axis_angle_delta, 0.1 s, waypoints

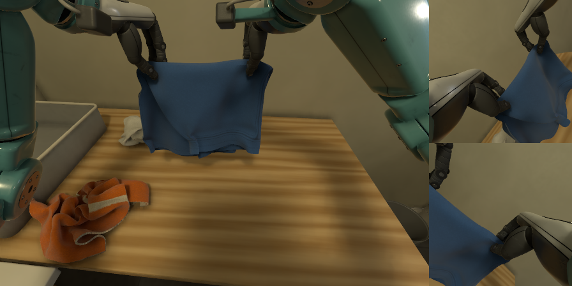R 563 -119 372, 34 -1 -94, 94 -4 34, 2, tips 18 35 124, 21 53 126, 5 51 126. L 559 66 372, 30 -16 -94, -82 45 -34, 3, tips 17 -36 124, 23 -55 126, 2 -53 126. Base. Head -6 41. Camera 189 -9 502, 75 -7 -66, -10 -99 0

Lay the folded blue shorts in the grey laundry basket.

right position: 0.0 0.1 0.1; rotation: -0.39 0.36 0.85 0.1; gripper: 0.1; thumb: 0.1 3.0 -1.3; index: -0.2 -2.0 -1.0; middle: -0.1 -1.0 -0.6
left position: 0.0 0.1 0.0; rotation: -1.00 0.02 0.02 0.1; gripper: 0.0; thumb: 0.1 -2.7 -1.2; index: -0.4 1.8 -0.9; middle: 0.2 0.9 -0.5
base: 3.4 1.8 12.4
head: 0.4 0.0
